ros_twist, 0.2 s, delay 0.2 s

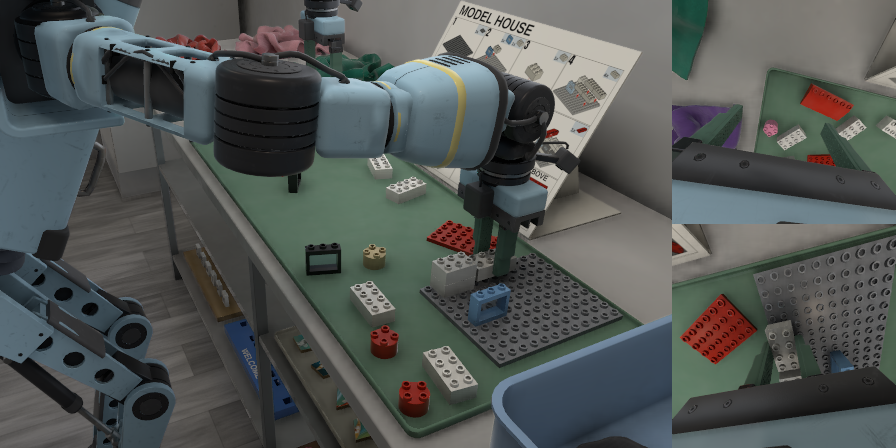R 514 -543 37, 0 0 -100, 1 -100 0, 30. L 560 84 112, 0 0 -100, 0 -100 0, 110. Base. Camera 21 -1085 490, 38 78 -50, 90 -44 0

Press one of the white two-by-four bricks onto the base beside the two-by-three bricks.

right_twist: {linear: {x: -0.007, y: -0.011, z: 0.001}, angular: {x: 0.00, y: 0.00, z: 0.00}}
right_gripper: {position: 0.000}
left_twist: {linear: {x: 0.000, y: 0.000, z: 0.000}, angular: {x: 0.00, y: 0.00, z: 0.00}}
left_gripper: {position: 0.110}
cmd_vel: {linear: {x: 0.000, y: 0.000}, angular: {z: 0.00}}
